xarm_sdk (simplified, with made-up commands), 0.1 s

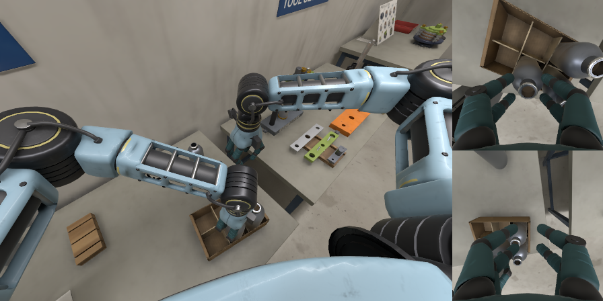R 410 -164 243, 1 1 -100, 22 -98 0, 28, tips 19 -22 131, 19 22 131, -19 23 131, -19 -22 131. L 250 -88 159, 0 0 -100, 59 -80 0, 41, tips 19 29 131, 19 -28 131, -19 -28 131, -19 28 131. Base. Camera 126 -23 671, 59 -17 -79, -28 -96 0
right.set_servo_cartesian([409.8, -164.0, 243.5, -179.8, -0.5, 12.8])
right.set_gripper_position(217)
right.move_thumb(18.5, -22.4, 131.2)
right.move_index(18.6, 22.3, 130.9)
right.move_middle(-18.6, 22.8, 130.7)
right.move_ring(-18.6, -22.2, 131.2)
left.set_servo_cartesian([250.4, -87.6, 159.1, 179.9, 0.1, 36.4])
left.set_gripper_position(309)
left.move_thumb(18.8, 28.5, 131.2)
left.move_index(18.6, -28.3, 131.2)
left.move_middle(-18.6, -28.5, 131.0)
left.move_ring(-18.6, 28.5, 130.9)
base.move(0.0, 0.0, 0.0)

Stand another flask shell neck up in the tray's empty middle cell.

right.set_servo_cartesian([409.9, -163.9, 243.5, -179.9, -0.5, 12.8])
right.set_gripper_position(219)
right.move_thumb(18.5, -23.2, 131.1)
right.move_index(18.6, 22.3, 130.8)
right.move_middle(-18.6, 22.7, 130.8)
right.move_ring(-18.6, -22.4, 131.2)
left.set_servo_cartesian([249.8, -87.1, 165.2, 179.9, 0.1, 36.4])
left.set_gripper_position(311)
left.move_thumb(18.1, 29.2, 131.1)
left.move_index(18.6, -28.2, 131.2)
left.move_middle(-18.6, -29.0, 130.9)
left.move_ring(-18.6, 28.4, 131.0)
